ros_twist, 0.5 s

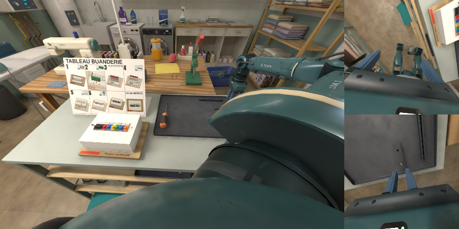R 244 -673 76, 1 0 -100, 65 -76 1, 22. L 341 161 326, 0 0 -100, 0 -100 0, 110. Base. Head -45 44. Camera 87 -58 490, 51 -51 -70, -71 -71 0

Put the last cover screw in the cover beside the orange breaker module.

right_twist: {linear: {x: 0.003, y: 0.003, z: -0.082}, angular: {x: -0.01, y: -0.01, z: 0.00}}
right_gripper: {position: 0.022}
left_twist: {linear: {x: 0.000, y: 0.000, z: 0.000}, angular: {x: 0.00, y: 0.00, z: 0.00}}
left_gripper: {position: 0.110}
cmd_vel: {linear: {x: 0.000, y: 0.000}, angular: {z: 0.000}}
head: {pan: 0.00, tilt: 0.00}
